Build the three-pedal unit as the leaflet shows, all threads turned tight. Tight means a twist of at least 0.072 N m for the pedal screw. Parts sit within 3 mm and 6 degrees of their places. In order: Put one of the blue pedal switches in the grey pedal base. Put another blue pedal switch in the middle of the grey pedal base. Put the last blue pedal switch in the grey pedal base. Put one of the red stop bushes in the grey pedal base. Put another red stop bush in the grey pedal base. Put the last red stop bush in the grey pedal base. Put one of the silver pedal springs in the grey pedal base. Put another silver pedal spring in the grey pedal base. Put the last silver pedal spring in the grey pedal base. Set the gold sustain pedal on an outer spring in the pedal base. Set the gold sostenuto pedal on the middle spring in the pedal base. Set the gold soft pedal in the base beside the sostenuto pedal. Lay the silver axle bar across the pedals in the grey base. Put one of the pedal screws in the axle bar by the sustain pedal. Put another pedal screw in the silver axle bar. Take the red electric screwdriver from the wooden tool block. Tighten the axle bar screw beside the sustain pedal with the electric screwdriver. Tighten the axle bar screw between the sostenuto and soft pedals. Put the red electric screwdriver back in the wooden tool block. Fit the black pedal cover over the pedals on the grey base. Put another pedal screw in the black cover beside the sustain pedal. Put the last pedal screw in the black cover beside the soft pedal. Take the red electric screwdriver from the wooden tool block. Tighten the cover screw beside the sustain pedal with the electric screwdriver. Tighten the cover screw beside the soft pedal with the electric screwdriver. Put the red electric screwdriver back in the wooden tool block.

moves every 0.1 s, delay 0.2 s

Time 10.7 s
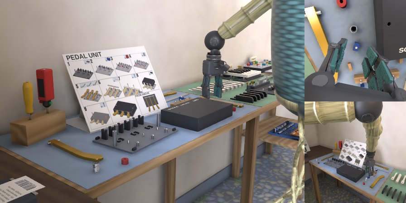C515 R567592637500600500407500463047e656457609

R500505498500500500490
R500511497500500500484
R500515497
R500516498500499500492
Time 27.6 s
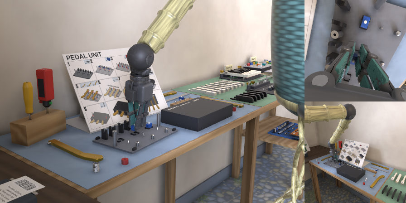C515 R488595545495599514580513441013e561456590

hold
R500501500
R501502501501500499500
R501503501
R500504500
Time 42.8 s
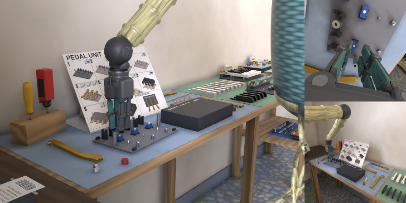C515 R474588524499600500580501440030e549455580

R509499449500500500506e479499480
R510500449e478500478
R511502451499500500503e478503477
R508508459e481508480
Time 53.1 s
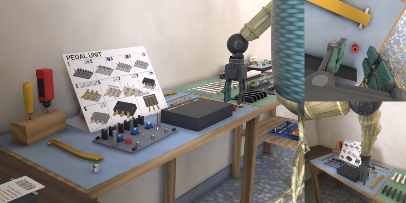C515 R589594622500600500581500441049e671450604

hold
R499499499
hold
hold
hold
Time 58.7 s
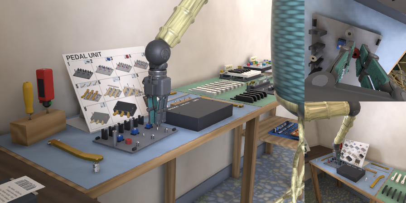C515 R505594553500600500581500441015e576449597

R500500500
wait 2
R500501500
R500503500
R500505500
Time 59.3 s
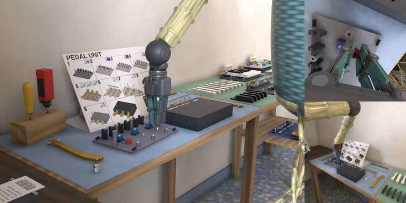C515 R505594553500600500581500441015e576449597

R500505500
R500505499
R500505499e500506501
R500505499
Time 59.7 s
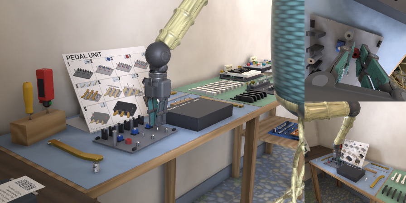C515 R505596554500600500581500441015e575451597

R500505500
R500505500
R500505499
R500504499
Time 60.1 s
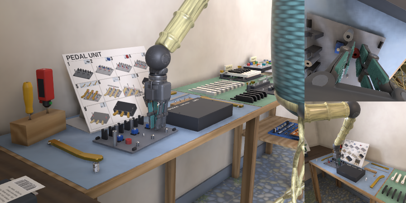C515 R505599554500600500581500441015e575453597

hold
R500500500
hold
hold
R500500500500500500510
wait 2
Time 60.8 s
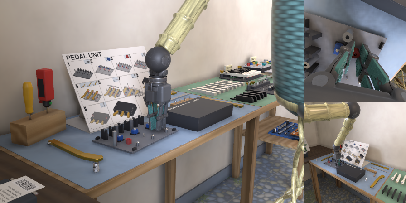C515 R505600553500600500581500441015e574454597

hold
R500497500
R500491500
R500480499e506488501
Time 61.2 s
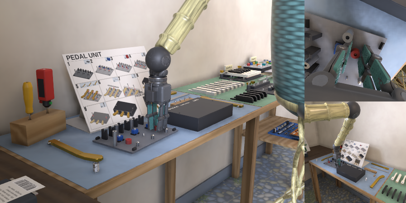C515 R505600554500600500581500441026e574454597

R500468499e511480502
R502461505500500499503e517474503
R504459514e524474505
R507469526499500499503e529482508
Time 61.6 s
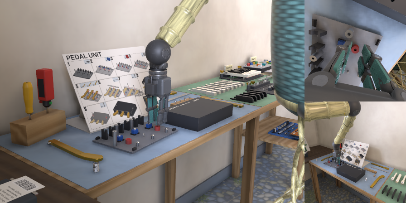C515 R505594553500600500581500441025e577448598

R511485540e532494511
R514497547499500499504e532503512
R515501549e531505511
R514500549499500499503e530505510
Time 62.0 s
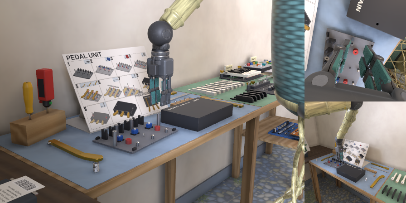C515 R509579564501600500581499441032e589440601

R514499548e529506509
R514499548500500499503e527507508
R515500548e523506506
R514501548500501499504e521505505
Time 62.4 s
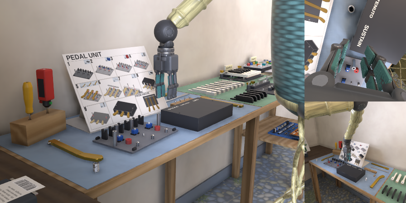C515 R515579586502600498581497441039e603443606

R514500548e520508505
R512504542500500499500e515509504
R510513532e507512503
R505517520e500513502
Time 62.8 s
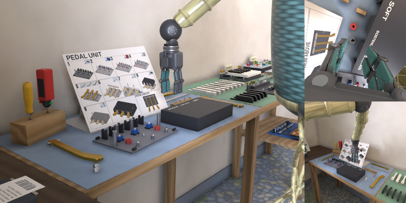C515 R521579604503600497580496440046e613446608

R501516508
R500510501500500500503
R500504499500500500503
hold
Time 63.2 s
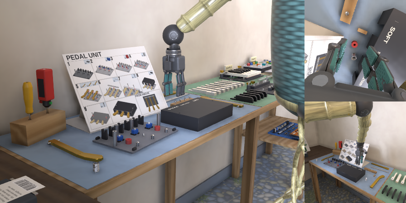C515 R524584617504600497580495440046e614451609

hold
hold
R500499499
hold
hold
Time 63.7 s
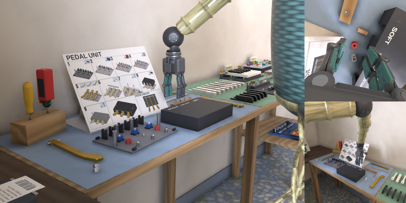C515 R524586617504600497580495440049e614452609

hold
R499500499501500501487
R499499498502500502476
R500499498502500503500
R500499498502500503500
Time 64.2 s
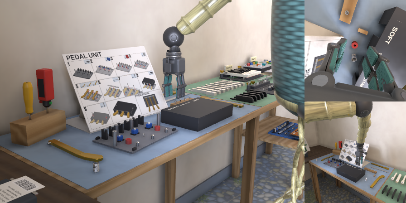C515 R524586617504600497580495440048e614452609

hold
R499500500
R500505500
R500509500
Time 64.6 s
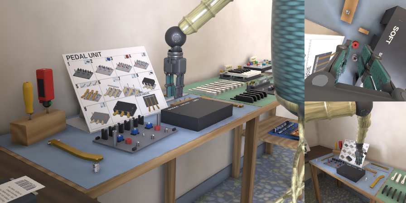C515 R524586616500600500580500440025e615450609

R500513500
R500515499
R500516499e496511501
R500515499e496512501
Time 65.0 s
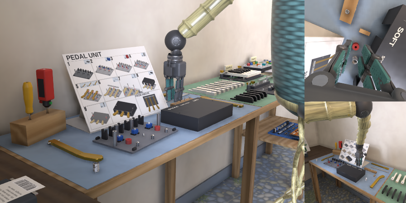C515 R524591617500600500580500440025e614452609

R500515499e494509500
R500515499e495509500
R499513500
R500511500
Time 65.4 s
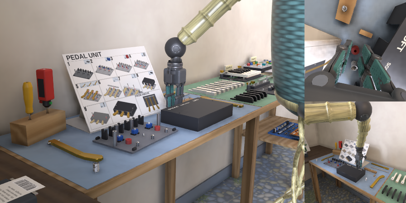C515 R524598616500600500580500440025e611457609

R500506499
hold
hold
R500499500500500500487
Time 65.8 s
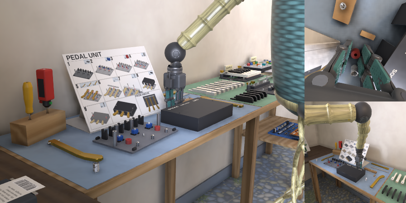C515 R524602616500600500580500440025e610460609

hold
hold
hold
R500498499
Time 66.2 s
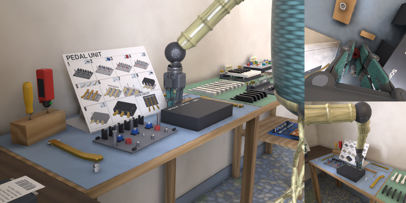C515 R524602616500600500580500440016e610460609

R500493499
R500486500
R499473499e510485500
R498464494e513481500
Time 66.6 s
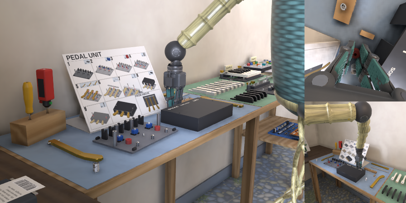C515 R524600617500600500580500440016e610459609

R493465482
R488474468
R483487457e483487495
R481496452e475492494
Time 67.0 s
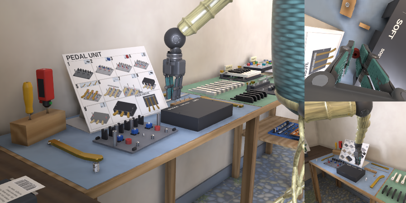C515 R523586611500600500580500440016e614451609

R482500451e472494493
R481500451500500500500e470495492
R481500450e469495491
R480499450e468496490
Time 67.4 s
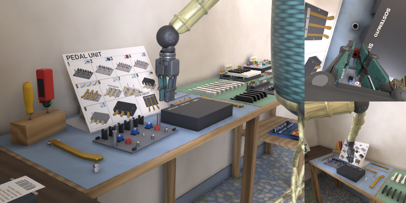C515 R515584591500600500580500440016e604446606

R481499451e468497489
R481500451e467500488
R482501451e465500486
R481500451e464500484
